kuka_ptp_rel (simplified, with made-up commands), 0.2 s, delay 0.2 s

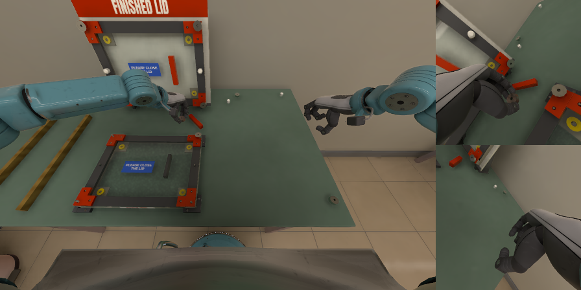R joints 62 74 -51 120 67 -63 26, 493 -317 140, 0 0 -100, 95 31 0, 19, tips 17 24 106, 17 71 108, 6 44 74. L joints 94 42 -96 101 55 -54 50, 581 145 89, 1 0 -100, -93 35 -1, 18, tips 15 -31 124, 24 -64 125, 6 -63 125. Torso joints 258. Base. Head 0 55. Camera 160 0 501, 57 0 -82, 0 -100 0

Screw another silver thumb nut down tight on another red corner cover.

R: PTP_REL {A1 0.07, A2 -0.01, A3 0.03, A4 -0.01, A5 0.06, A6 -0.07, A7 -0.03}
R: GRIP(18.6)
L: PTP_REL {A1 -0.05, A2 6.35, A3 -0.05, A4 2.73, A5 -1.12, A6 -0.24, A7 1.99}
L: GRIP(2.6)
